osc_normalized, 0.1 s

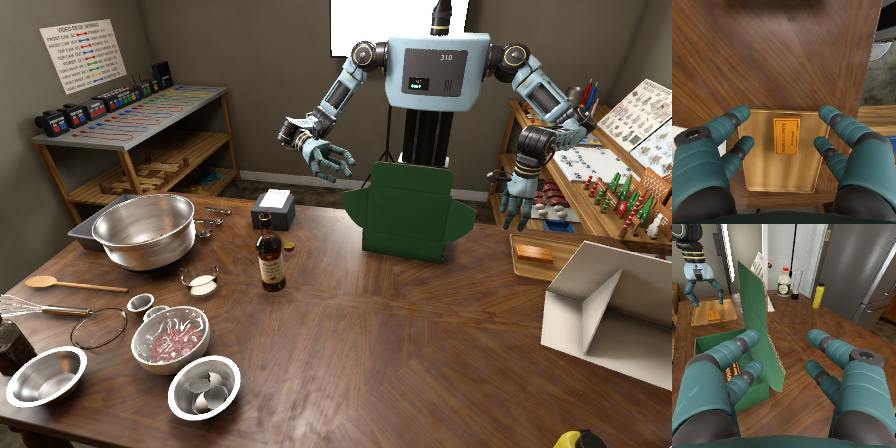R 560 -186 1144, 46 85 -25, 89 -45 10, 46, tips 19 -31 131, 19 31 131, -19 31 131, -19 -31 131. L 470 282 1020, 0 -1 -100, -100 -2 0, 67, tips 19 42 131, 19 -41 131, -19 -41 131, -19 41 131. Base. Camera 1423 59 1581, -79 -24 -56, -29 96 -1

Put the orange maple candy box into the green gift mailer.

[0.000, 0.000, 0.000, 0.000, 0.000, 0.000, 0.19, 0.000, 0.000, 0.000, 0.000, 0.000, 0.000, 0.000, 0.000, 0.000, 0.000, 0.000, 0.000, -0.012, 0.255, -0.135, 0.012, -0.001, 0.000, -0.21, 0.000, 0.000, 0.000, 0.000, 0.000, 0.000, 0.000, 0.000, 0.000, 0.000, 0.000, 0.000, 0.000, 0.000, 0.000]
